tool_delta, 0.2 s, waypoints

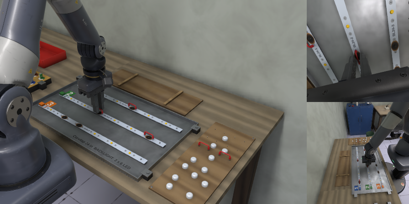R -182 614 905, 0 100 1, -61 1 -79, 13. Base. Camera 640, 0 55 84, 100 -1 0

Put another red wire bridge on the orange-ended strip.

R500500499 B500500500
